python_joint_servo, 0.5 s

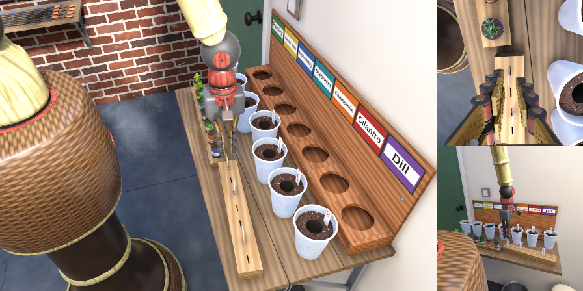R joints 27 20 42 99 0 19 -95, 457 -212 125, 0 0 -100, 93 -37 0, 16. Torso joints 419. Base. Camera 169 -741 722, 32 64 -70, 86 -50 -6
arm.servo_j([0.464, 0.350, 0.726, 1.725, 0.000, 0.332, -1.652])
arm.gripper.move(0.016)
torso.move(0.419)
base.move(0.000, 0.000, 0.000)

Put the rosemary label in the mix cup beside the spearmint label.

arm.servo_j([0.467, 0.384, 0.739, 1.705, 0.001, 0.307, -1.672])
